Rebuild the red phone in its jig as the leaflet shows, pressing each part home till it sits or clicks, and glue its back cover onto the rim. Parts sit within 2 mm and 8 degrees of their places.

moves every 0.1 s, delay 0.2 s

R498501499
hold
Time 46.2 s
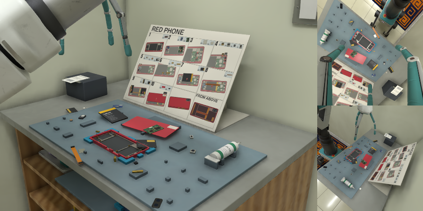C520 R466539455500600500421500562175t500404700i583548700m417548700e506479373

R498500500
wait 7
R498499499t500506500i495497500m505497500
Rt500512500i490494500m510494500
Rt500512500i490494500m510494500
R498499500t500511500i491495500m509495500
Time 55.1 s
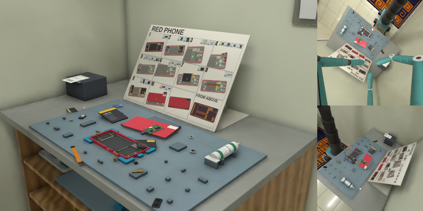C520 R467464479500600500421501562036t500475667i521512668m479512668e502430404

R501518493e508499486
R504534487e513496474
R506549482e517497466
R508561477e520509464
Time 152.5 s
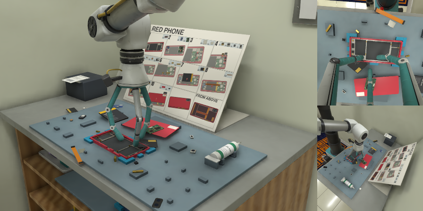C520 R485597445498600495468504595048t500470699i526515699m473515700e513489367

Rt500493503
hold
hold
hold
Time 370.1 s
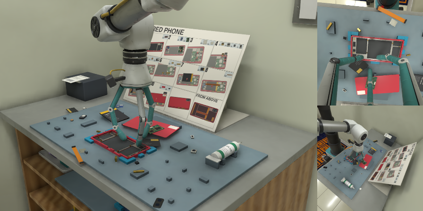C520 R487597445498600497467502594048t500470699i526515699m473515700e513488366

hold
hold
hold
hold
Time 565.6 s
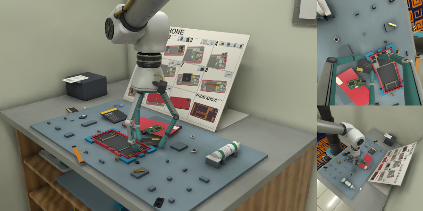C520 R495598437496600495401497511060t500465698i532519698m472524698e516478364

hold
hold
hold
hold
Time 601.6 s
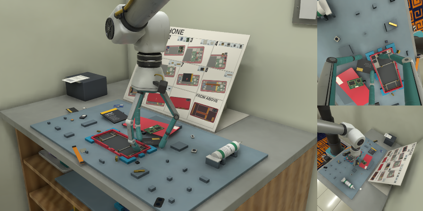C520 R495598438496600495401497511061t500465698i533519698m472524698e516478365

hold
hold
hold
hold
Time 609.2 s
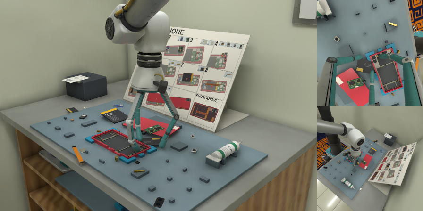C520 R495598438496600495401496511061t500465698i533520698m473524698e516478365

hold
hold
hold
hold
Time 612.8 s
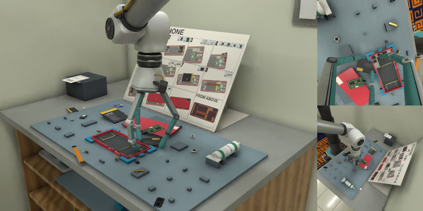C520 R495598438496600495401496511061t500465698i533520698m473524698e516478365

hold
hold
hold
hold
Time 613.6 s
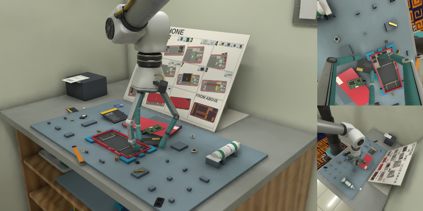C520 R495598438496600495401496511061t500465698i533520698m473524698e516478365

hold
hold
hold
hold
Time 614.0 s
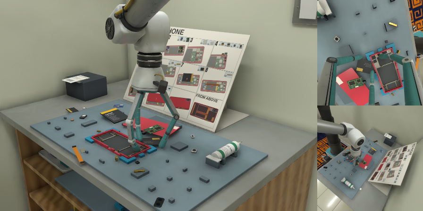C520 R495598438496600495401496511061t500465698i533520698m473524698e516478365

hold
hold
hold
hold
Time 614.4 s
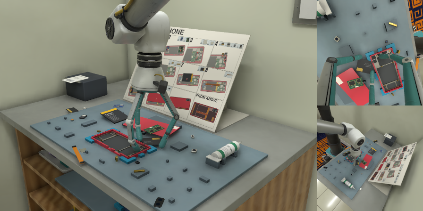C520 R495598438496600495401496511061t500465698i533520698m473524698e516478365

hold
hold
hold
hold
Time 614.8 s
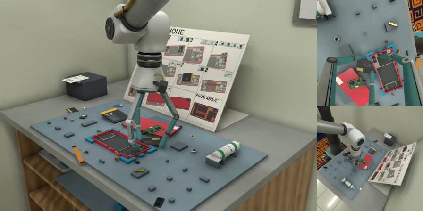C520 R495598438496600495401496511061t500465698i533520698m473524698e516478365

hold
hold
hold
hold
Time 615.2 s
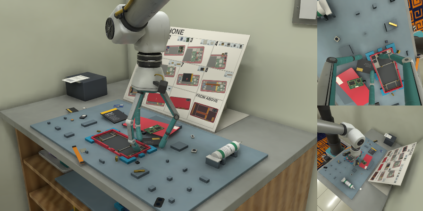C520 R495598438496600495401496511061t500465698i533520698m473524698e516478365

hold
hold
hold
hold
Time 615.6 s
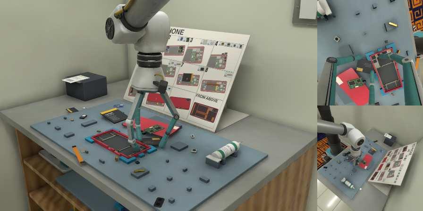C520 R495598438496600495401496511061t500465698i533520698m473524698e516478365

hold
hold
hold
hold
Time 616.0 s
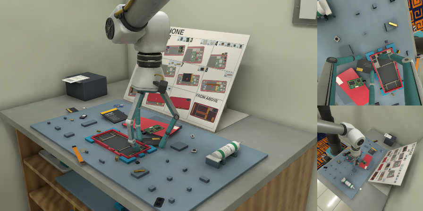C520 R495598438496600495401496511061t500465698i533520698m473524698e516478365

hold
hold
hold
hold
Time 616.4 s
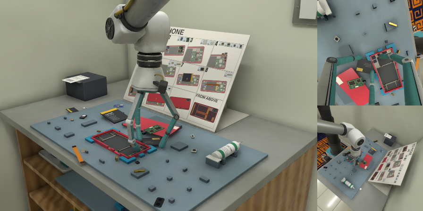C520 R495598438496600495401496511061t500465698i533520698m473524698e516478365

hold
hold
hold
hold
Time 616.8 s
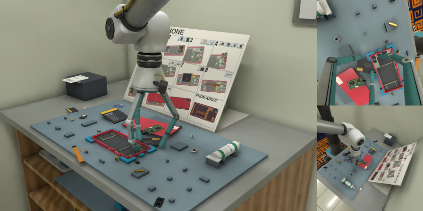C520 R495598438496600495401496511061t500465698i533520698m473524698e516478365

hold
hold
hold
hold
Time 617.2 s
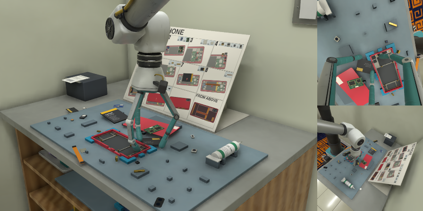C520 R495598438496600495401496511061t500465698i533520698m473524698e516478365

hold
hold
hold
hold
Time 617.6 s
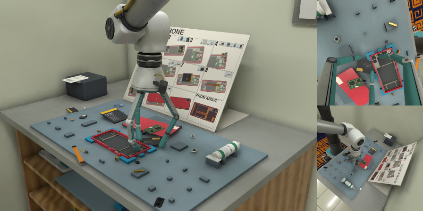C520 R495598438496600495401496511061t500465698i533520698m473524698e516478365

hold
hold
hold
R501510502
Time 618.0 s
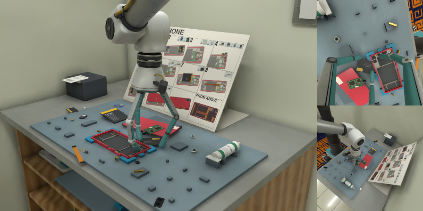C520 R495598438496600495401496511061t500465698i533520698m473524698e516478365

hold
hold
hold
hold
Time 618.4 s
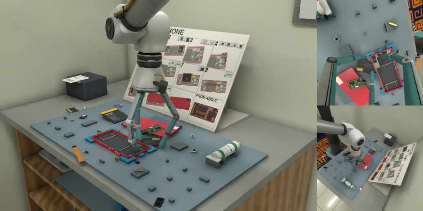C520 R495598438496600495401496511061t500465698i533520698m473524698e516478365

hold
hold
hold
hold
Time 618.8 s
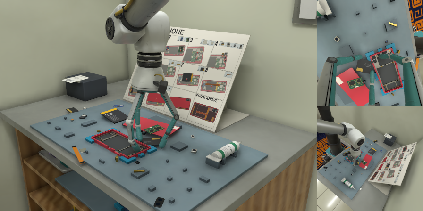C520 R495598438496600495401496511061t500465698i533520698m473524698e516478365

hold
hold
hold
hold
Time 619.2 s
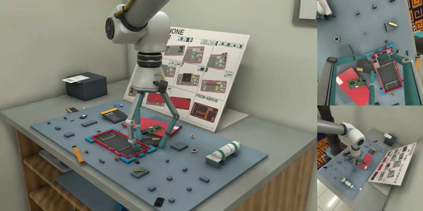C520 R495598438496600495401496511061t500465698i533520698m473524698e516478365

hold
hold
hold
hold
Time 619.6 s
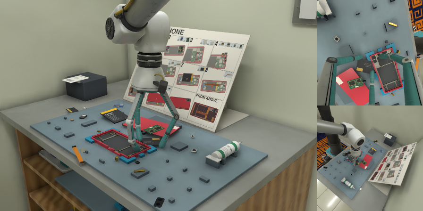C520 R495598438496600495401496511061t500465698i533520698m473524698e516478365

hold
hold
hold
hold
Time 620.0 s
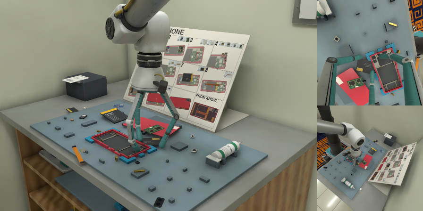C520 R495598438496600495401496511061t500465698i533520698m473524698e516478365

hold
hold
hold
hold
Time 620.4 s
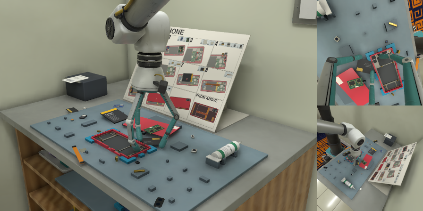C520 R495598438496600495401496511061t500465698i533520698m473524698e516478365

hold
hold
hold
hold
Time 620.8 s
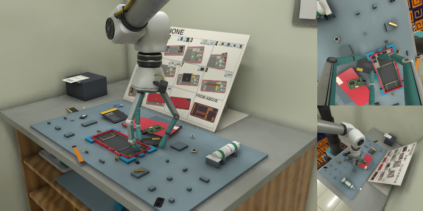C520 R495598438496600495401496511061t500465698i533520698m473524698e516478365

hold
hold
hold
hold
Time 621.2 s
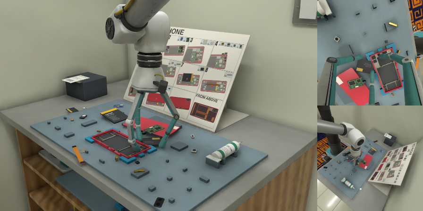C520 R495598438496600495401496511061t500465698i533520698m473524698e516478365

hold
hold
hold
hold
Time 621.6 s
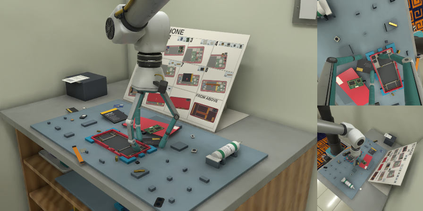C520 R495598438496600495401496511061t500465698i533520698m473524698e516478365

hold
hold
hold
hold
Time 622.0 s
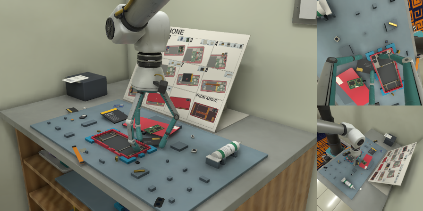C520 R495598438496600495401496511061t500465698i533520698m473524698e516478365

hold
hold
hold
hold
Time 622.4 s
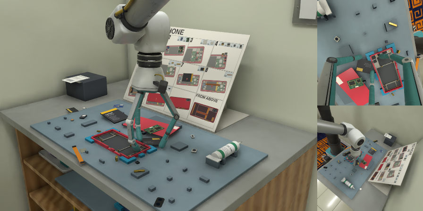C520 R495598438496600495401496511061t500465698i533520698m472524698e516478365

hold
hold
hold
hold
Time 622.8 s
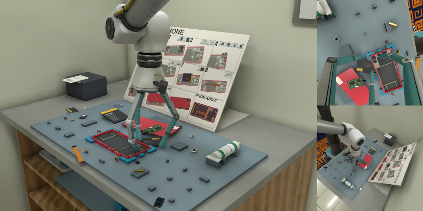C520 R495598438496600495401496511061t500465698i533520698m472524698e516478365

hold
hold
hold
hold
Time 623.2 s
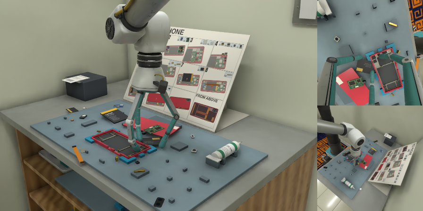C520 R495598438496600495401496511061t500465698i533520698m472524698e516478365

hold
hold
hold
hold
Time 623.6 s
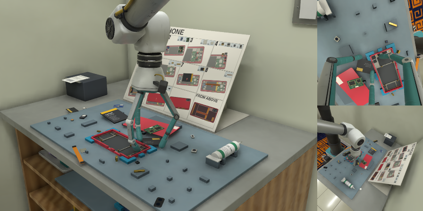C520 R495598438496600495401496511061t500465698i533520698m472524698e516478365

hold
hold
hold
hold
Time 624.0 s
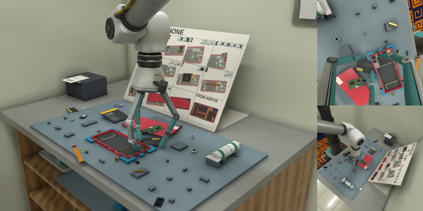C520 R495598438496600495401496511061t500465698i533520698m472524698e516478365

hold
hold
hold
hold
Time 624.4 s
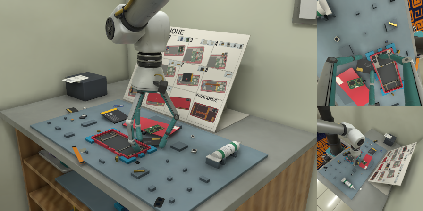C520 R495598438496600495401496511061t500465698i533520698m472524698e516478365

hold
hold
hold
hold
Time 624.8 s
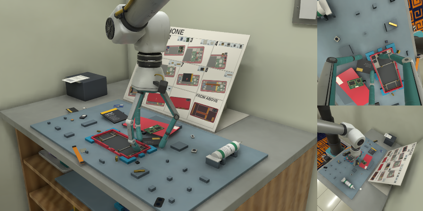C520 R495598438496600495401496511061t500465698i533520698m472524698e516478365

hold
hold
hold
hold
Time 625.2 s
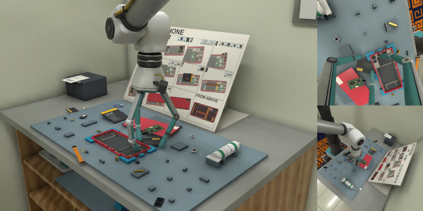C520 R495598438496600495401496511061t500465698i533520698m472524698e516478365

hold
hold
hold
hold
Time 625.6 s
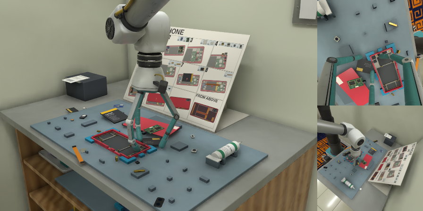C520 R495598438496600495401496511061t500465698i533520698m472524698e516478365

hold
hold
hold
hold
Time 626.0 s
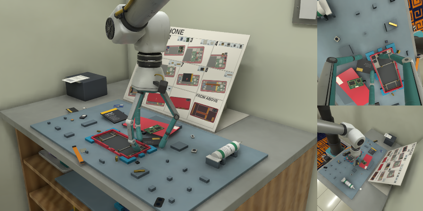C520 R495598438496600495401496511061t500465698i533520698m472524698e516478365

hold
hold
hold
hold
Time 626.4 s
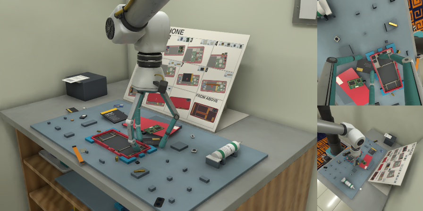C520 R495598438496600495401496511061t500465698i533520698m472524698e516478365

hold
hold
hold
hold
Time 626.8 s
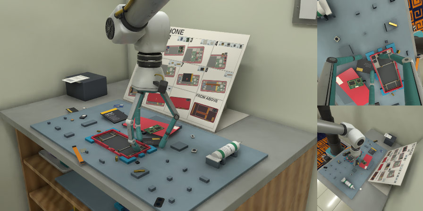C520 R495598438496600495401496511061t500465698i533520698m472524698e516478365

hold
hold
hold
hold
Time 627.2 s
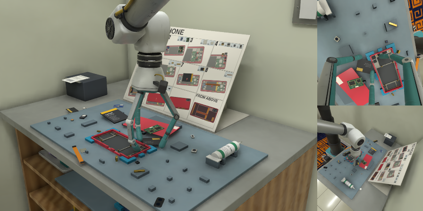C520 R495598438496600495401496511061t500465698i533520698m472524698e516478365

hold
hold
hold
hold
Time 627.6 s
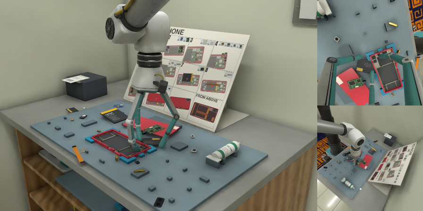C520 R495598438496600495401496511061t500465698i533520698m472524698e516478365

hold
hold
hold
hold
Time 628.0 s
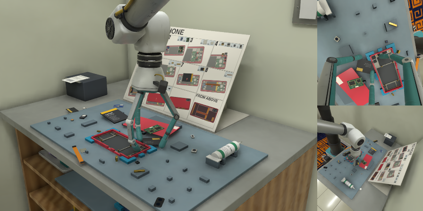C520 R495598438496600495401496511061t500465698i533520698m472524698e516478365

hold
hold
hold
hold
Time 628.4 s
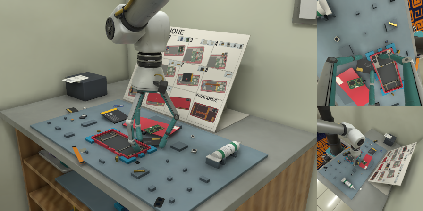C520 R495598438496600495401496511061t500465698i533520698m472524698e516478365

hold
hold
hold
hold
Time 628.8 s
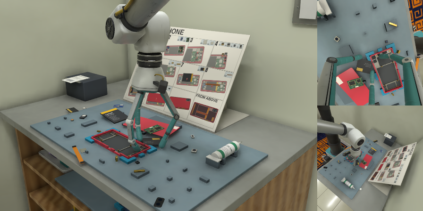C520 R495598438496600495401496511061t500465698i533520698m472524698e516478365

hold
hold
hold
hold
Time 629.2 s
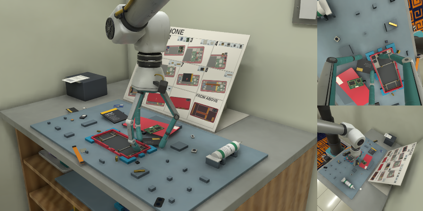C520 R495598438496600495401496511061t500465698i533520698m472524698e516478365

hold
hold
hold
hold
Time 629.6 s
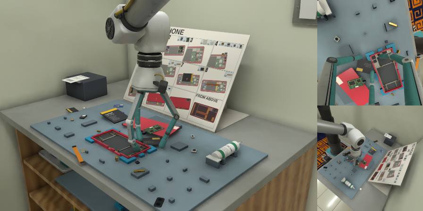C520 R495598438496600495401496511061t500465698i533520698m472524698e516478365

hold
hold
hold
hold
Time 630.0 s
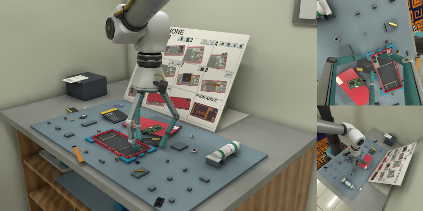C520 R495598438496600495401496511061t500465698i533520698m472524698e516478365

hold
hold
hold
hold
